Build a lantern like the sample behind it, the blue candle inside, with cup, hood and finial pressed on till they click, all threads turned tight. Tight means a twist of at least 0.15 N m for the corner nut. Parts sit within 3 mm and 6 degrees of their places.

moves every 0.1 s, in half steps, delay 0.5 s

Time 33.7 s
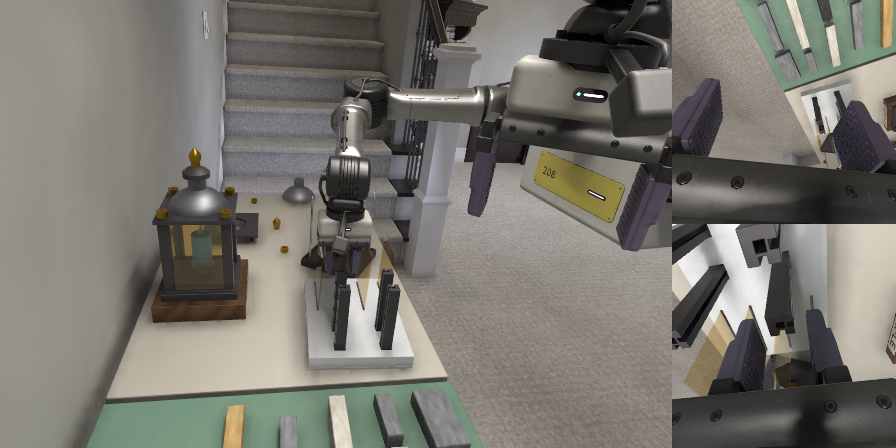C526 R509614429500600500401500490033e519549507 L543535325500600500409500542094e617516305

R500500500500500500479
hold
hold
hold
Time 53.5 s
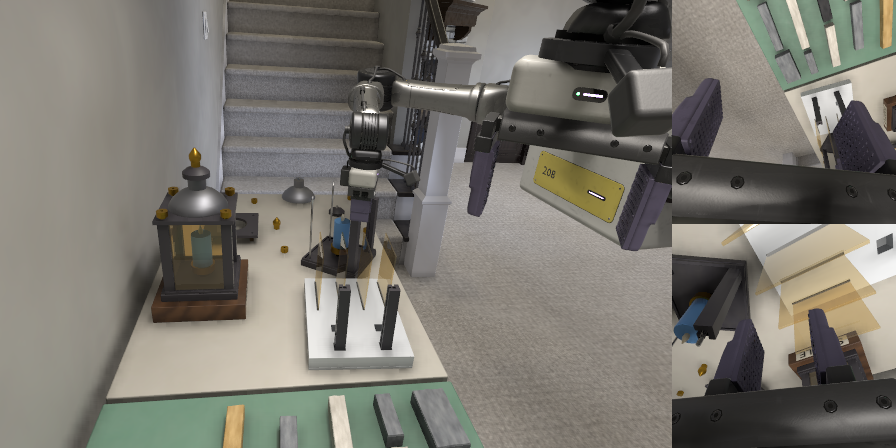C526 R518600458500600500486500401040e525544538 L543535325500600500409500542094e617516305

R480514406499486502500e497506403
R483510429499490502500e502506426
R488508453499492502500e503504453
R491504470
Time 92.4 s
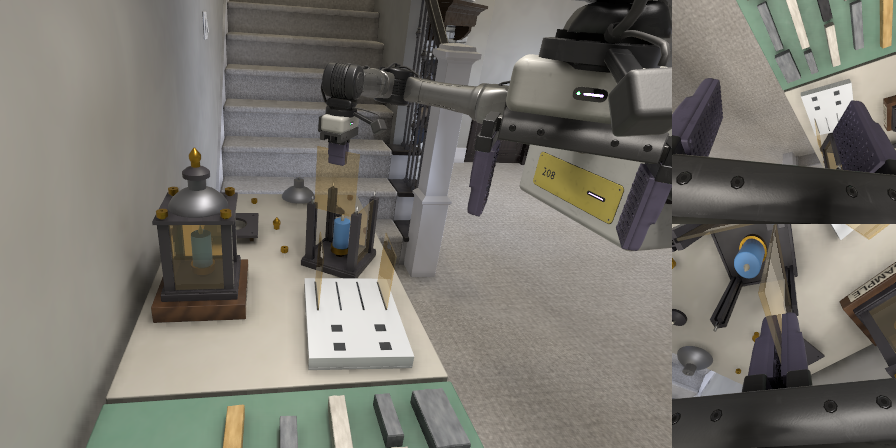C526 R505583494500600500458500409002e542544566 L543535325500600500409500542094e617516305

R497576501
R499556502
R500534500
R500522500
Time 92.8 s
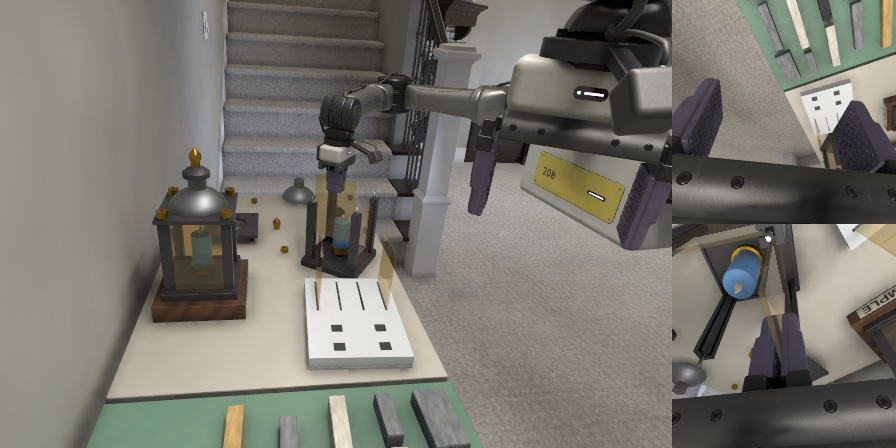C526 R505601494500600500458500409002e543551566 L543535325500600500409500542094e617517305

R500516500
R500510500
hold
hold
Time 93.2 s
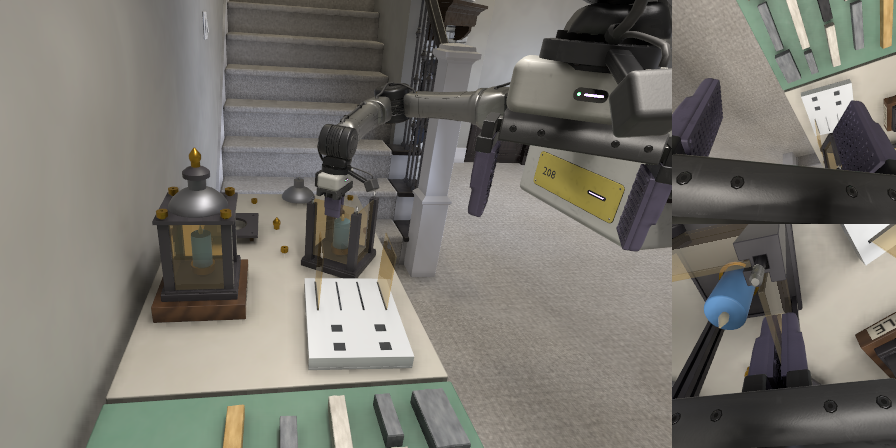C526 R505614494500600500458500409002e543556566 L543535325500600500409500542094e617517305

R500500500500500500514
hold
hold
hold
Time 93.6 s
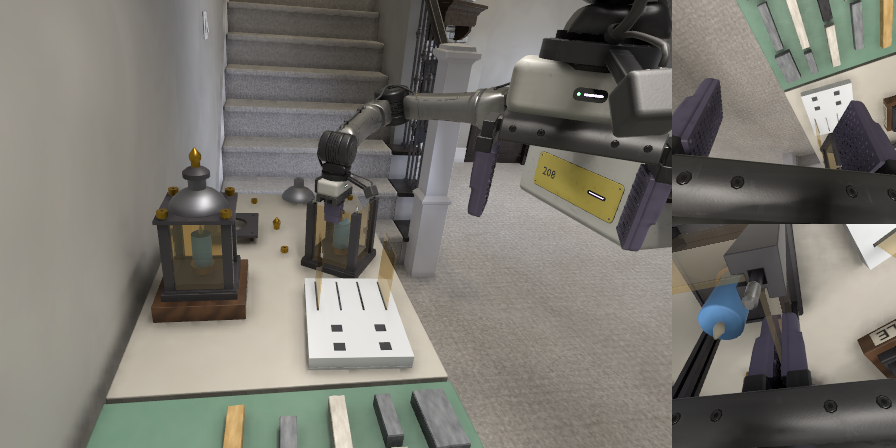C526 R505617494500600500458500409002e543557565 L543535325500600500409500542094e617517305

hold
hold
hold
R500478500
R500452500
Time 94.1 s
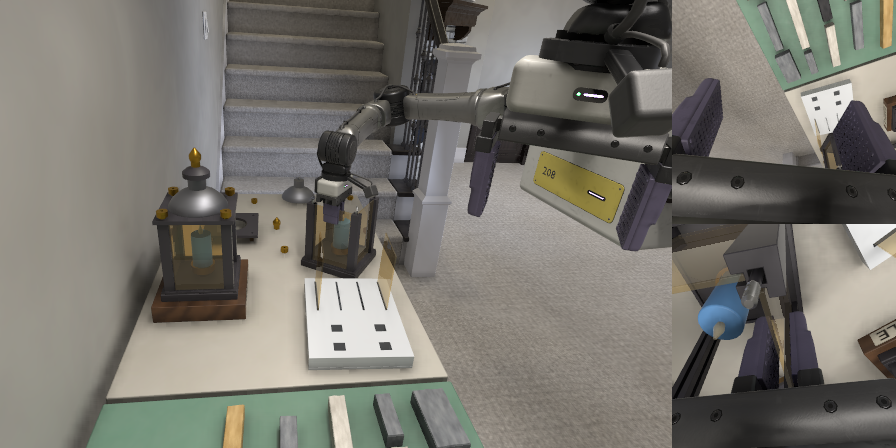C526 R505617494500600500458500409016e543557565 L543535325500600500409500542094e617517305

R502430496500502500500
R508420488500510500511
R530432463500530500500
R552454438500552500500e474484471
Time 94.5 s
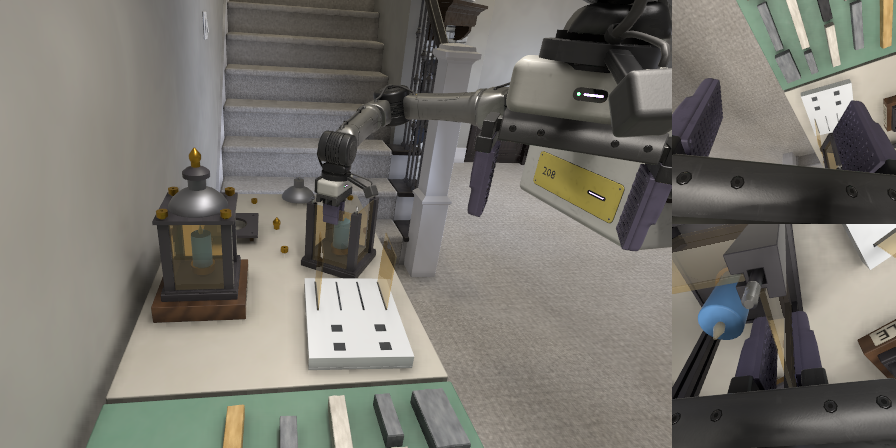C526 R505616494500600500458500409016e543556566 L543535325500600500409500542094e617517305

R567478418500564500500e463490455
R573494414501570498500e459506445
R573502414499572497500e459514440
R570508415498570499500
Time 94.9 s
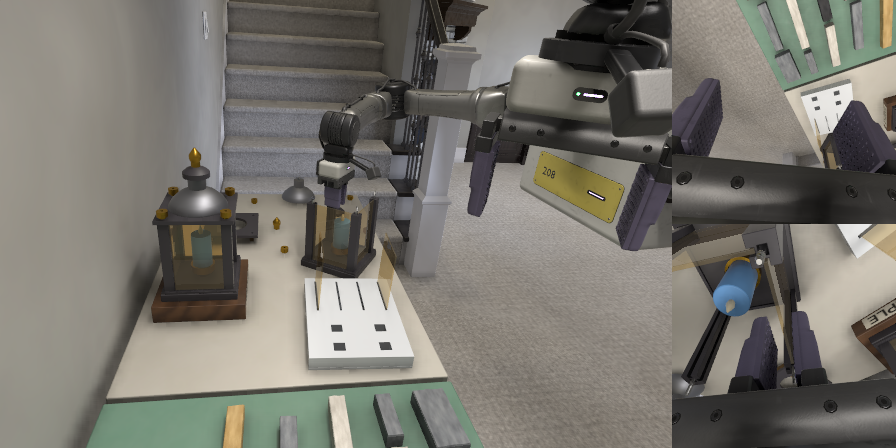C526 R506601492500600500452500412016e542552565 L543535325500600500409500542094e617517305

R565518422500566500500
R557530431501558498500
R537542455498536499500
R518544479498516499500
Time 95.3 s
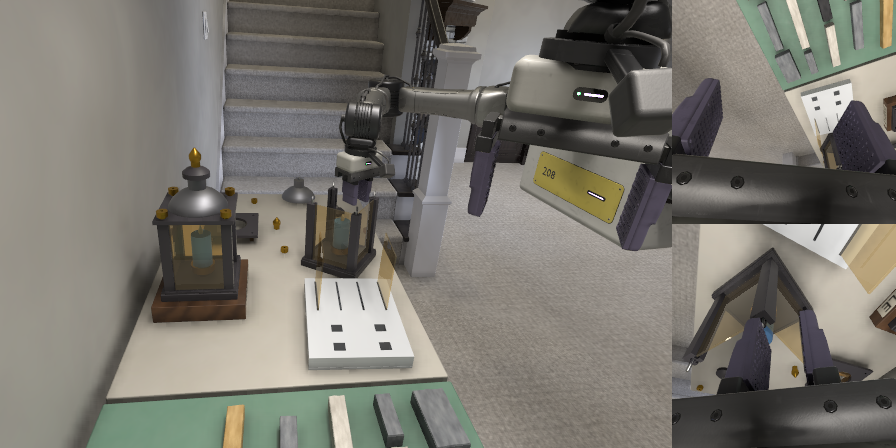C526 R521597475500600500417500444027e533552554 L543535325500600500409500542094e617517305

R505530498500506500500
hold
hold
hold
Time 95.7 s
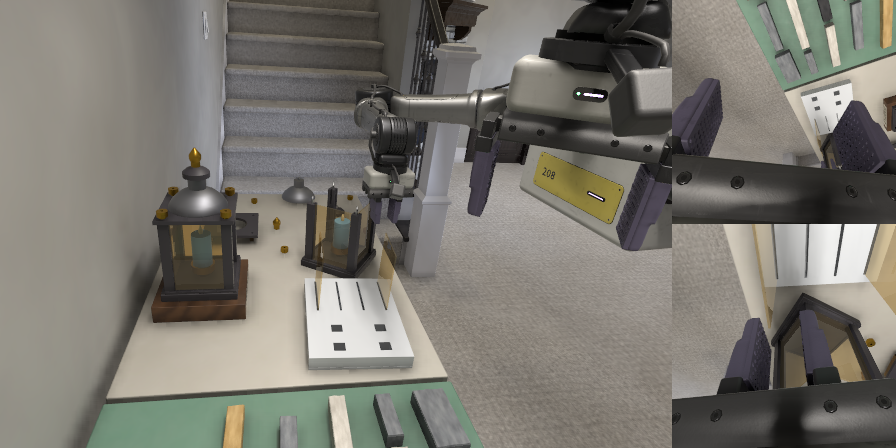C526 R534602459500600500401500485027e527558540 L543535324500600500409500542094e617517305

R500516500
R500534500
R501544498
R500544500500502500500
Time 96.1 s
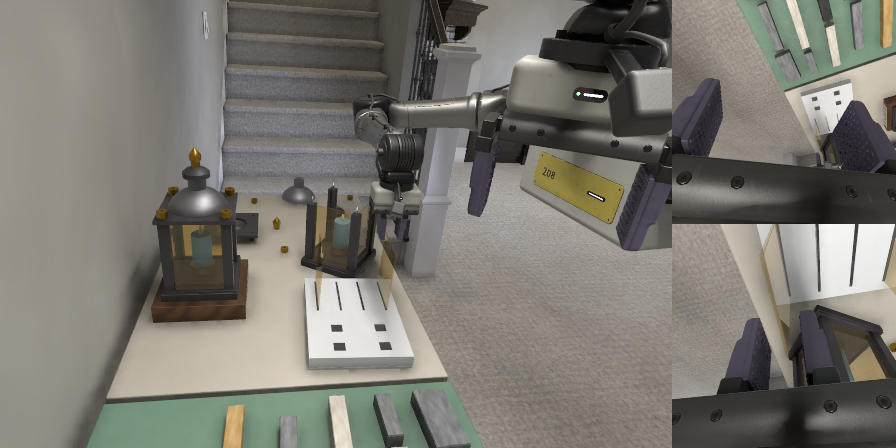C526 R535607458500600500401500490027e527560540 L543535325500600500409500542094e617517305

R500540500
R500534500
R500520500
hold
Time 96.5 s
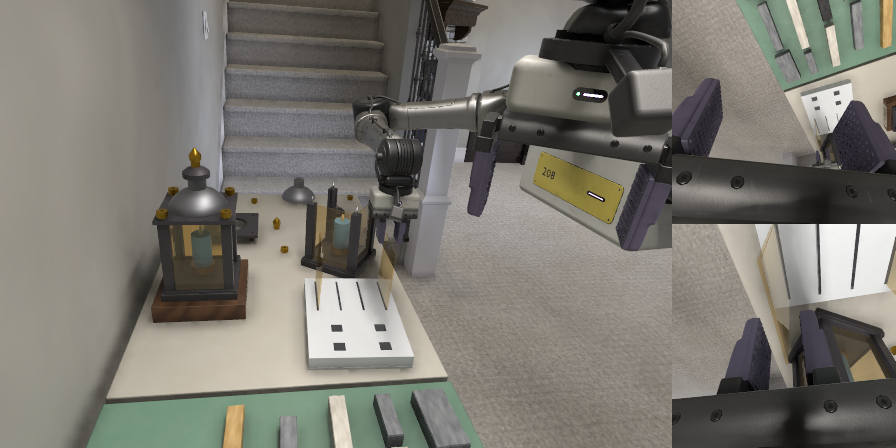C526 R535611458500600500401500490027e528563540 L543535325500600500409500542094e617517305

hold
R500500500500500500472
hold
hold
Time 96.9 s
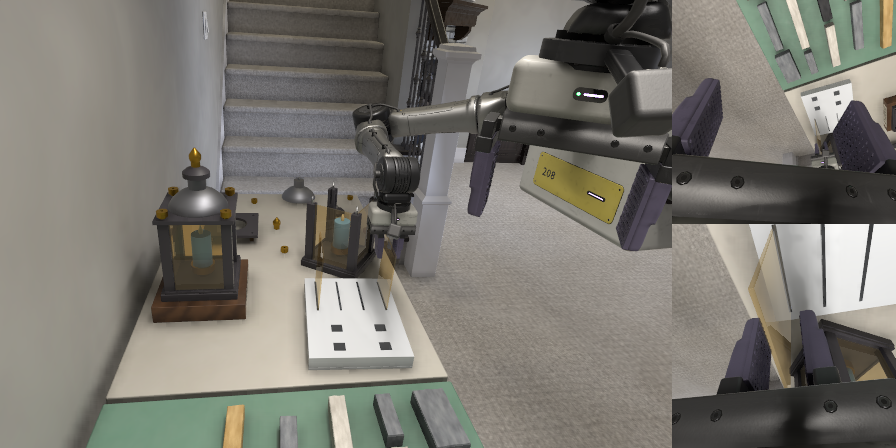C526 R535620458500600500400500490027e529567539 L543535325500600500409500542094e617517305

hold
hold
hold
hold
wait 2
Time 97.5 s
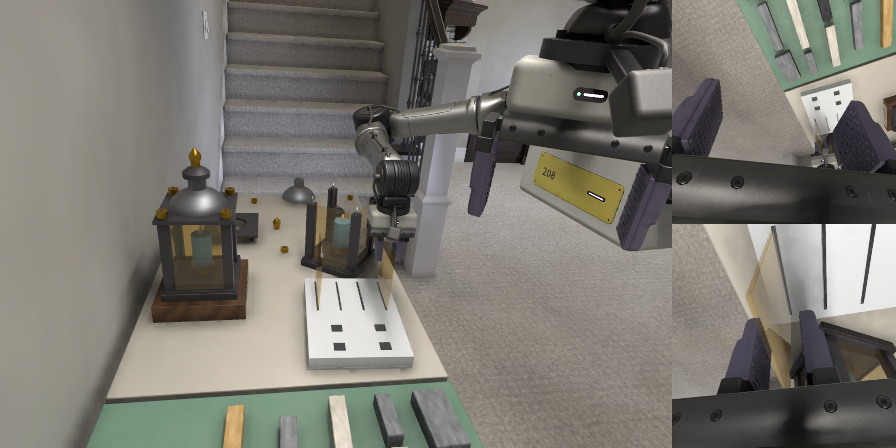C526 R535620458500600500400500490019e529567539 L543535325500600500409500542094e617517305

hold
R500474500
R500448500e493468501
R500426500e490454498
